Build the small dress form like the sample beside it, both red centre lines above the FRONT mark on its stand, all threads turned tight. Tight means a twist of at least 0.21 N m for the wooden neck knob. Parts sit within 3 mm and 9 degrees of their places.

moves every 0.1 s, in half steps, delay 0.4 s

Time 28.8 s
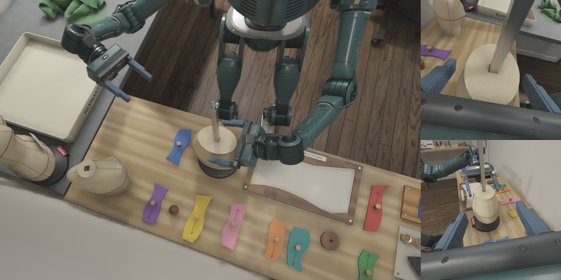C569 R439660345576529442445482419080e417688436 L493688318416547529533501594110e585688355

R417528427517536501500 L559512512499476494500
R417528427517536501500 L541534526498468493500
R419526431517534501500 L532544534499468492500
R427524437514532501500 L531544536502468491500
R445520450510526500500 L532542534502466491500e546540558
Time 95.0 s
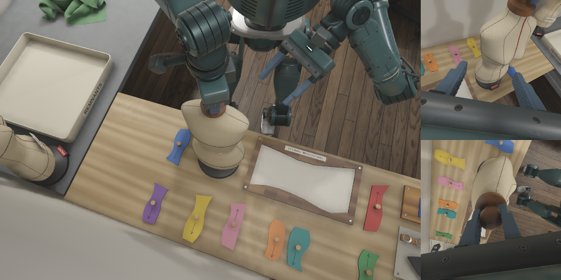C569 R493629319501600501484499599030e457589384 L527642333434559454443500582076e612665346

R498500503500504500526
hold
R499498502500504500500
R501496498
R501480498
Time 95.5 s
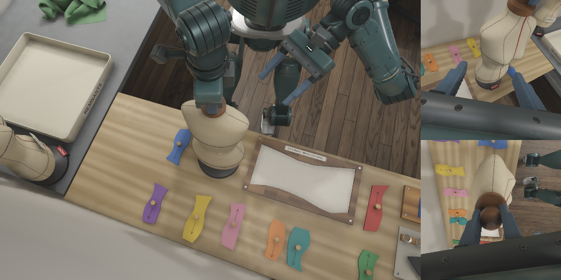C569 R493629319501600501502499600030e458588384 L527642333434559454443500582076e612665346

R500460500
R498436503495500496500
R494428508489500494500
R487452518481500488500
R481486525475500483500
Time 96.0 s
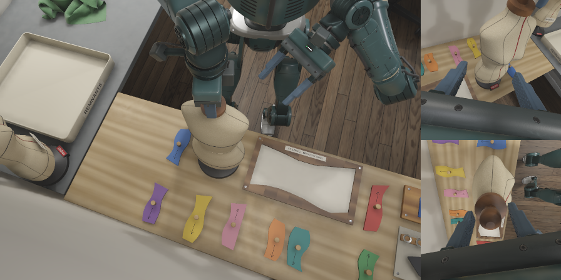C569 R493628319501600501504499600056e458588384 L526642333434559454443500582076e612665346

R477508527471500478500
R477512530471500478500e410506575
R475504533471500478500e410518575
R474496538471500478500e408538565
R469492541473500479500e412550563
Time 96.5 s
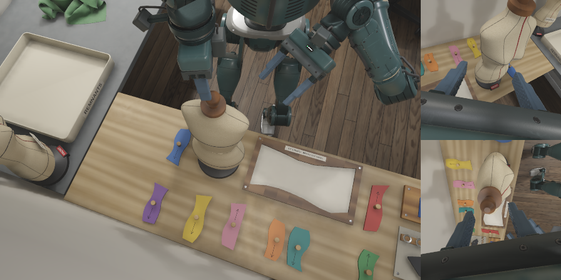C569 R490615323509599488505512599056e451584393 L527642333433559454443500582076e612665346

R469494544476500482500e424556557
R478498536482500487500e441552541
R486502525489500492500e462538527
R493504512
hold
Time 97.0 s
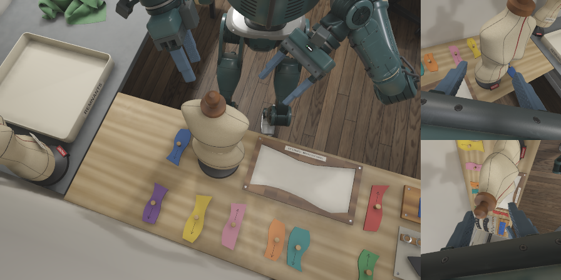C569 R483616332528588462510537593056e427591412 L526642333433559454443500582076e612665346

hold
hold
hold
hold
hold
